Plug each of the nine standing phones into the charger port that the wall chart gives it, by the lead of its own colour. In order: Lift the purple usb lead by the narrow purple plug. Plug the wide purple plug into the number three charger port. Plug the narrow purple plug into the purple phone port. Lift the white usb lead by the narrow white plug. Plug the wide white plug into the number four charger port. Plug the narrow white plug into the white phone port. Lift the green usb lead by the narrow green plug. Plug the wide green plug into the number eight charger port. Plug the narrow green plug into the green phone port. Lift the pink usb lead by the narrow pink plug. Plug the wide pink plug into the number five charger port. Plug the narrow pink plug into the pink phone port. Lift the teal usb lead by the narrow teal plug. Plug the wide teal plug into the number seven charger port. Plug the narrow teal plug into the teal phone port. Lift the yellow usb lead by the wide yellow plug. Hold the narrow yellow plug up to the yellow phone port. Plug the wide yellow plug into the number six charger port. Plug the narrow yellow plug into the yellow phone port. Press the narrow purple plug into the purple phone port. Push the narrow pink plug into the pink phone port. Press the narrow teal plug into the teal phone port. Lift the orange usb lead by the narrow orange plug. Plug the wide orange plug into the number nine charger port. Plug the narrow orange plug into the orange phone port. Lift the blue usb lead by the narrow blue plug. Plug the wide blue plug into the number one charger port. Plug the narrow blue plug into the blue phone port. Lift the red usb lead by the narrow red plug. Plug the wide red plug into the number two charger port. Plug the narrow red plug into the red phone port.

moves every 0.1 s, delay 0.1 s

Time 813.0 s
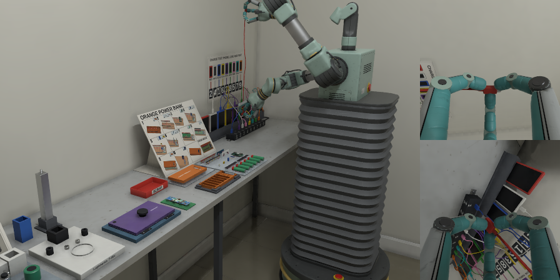C517 R542624786441569542446428543015t500488633i515508633m484508633e613585821 L541492785417493555477414455015t500516632i514493632m486492631e565484688

Rt500505500
Rt500504500
Rt500504500
Rt500505496i491495495m509495495
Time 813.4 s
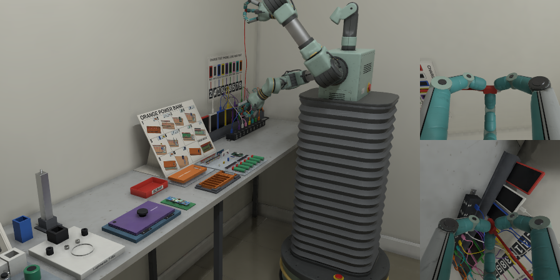C517 R542624786441569542446428543012t500493633i515508632m484509633e613585821 L541492785417493555477414455015t500516632i514493632m486492631e565484688

Rt500510490i483491487m517491487
Rt500514486i478488480m523487480
hold
Rt500514488
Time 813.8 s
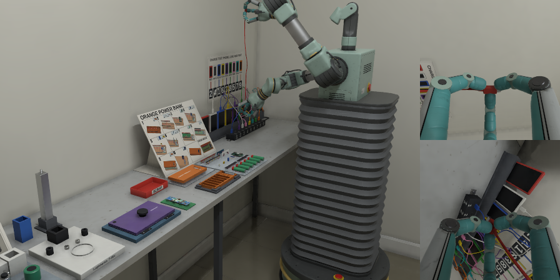C517 R542624786441569542446428543008t500497629i514505631m485508632e613585821 L541492785417493555477414455015t500516632i514493632m486492631e565484688

Rt500511492i478492482m523487479
Rm523487478
hold
hold
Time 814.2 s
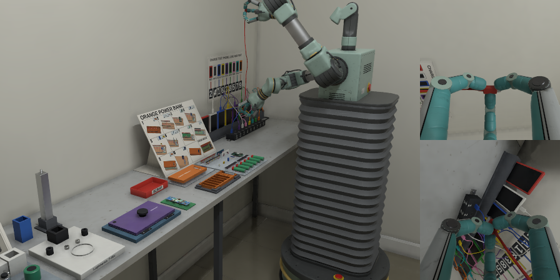C517 R542624786441569542446428543007t500497629i514505631m485509633e613585821 L541492785417493555477414455015t500516632i514493632m486492631e565484688

hold
Rt500508494i482493487m518489484
Rt500503498i493498496m507496495
Rt500499500i501500500m499500500
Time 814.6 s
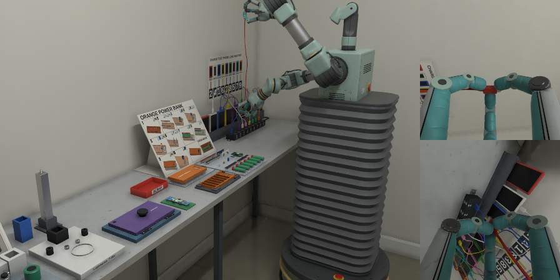C517 R542624786441569542446428543008t500497629i514505631m485509633e613585821 L541492785417493555477414455015t500516632i514493632m486492631e565484688

Rt500498500i502501500m498501500
Rt500496500i503502500m497502500 Li488507491m510507494
Rt500495500i504503500m496503500
Rt500482503i510508501m490506500
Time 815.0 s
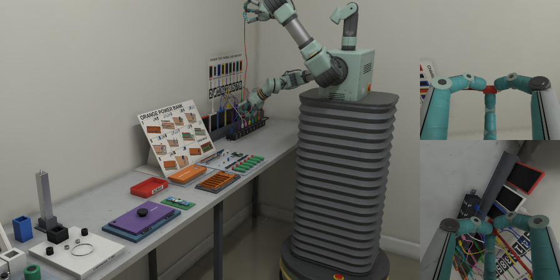C517 R542624786441569542446428543012t500494629i516506631m483510633e613585821 L541492785417493555477414455015t500516632i514493632m486493632e565484688

Rt500482504i508507501m492504500
Rt500485503i504505501m496502500
Rm501499500
Rt500497500m502499500
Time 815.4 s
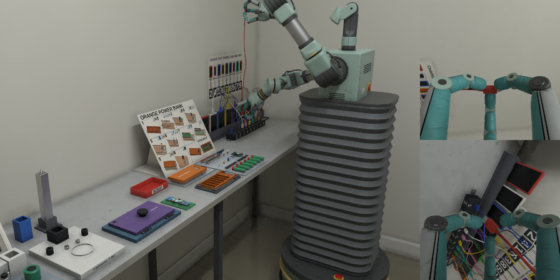C517 R542624786441569542446428543036t500476633i524513632m476514633e613585821 L541492785417493555477414455015t500516632i514493632m486493632e565484688

Ri499500500
hold
hold
hold
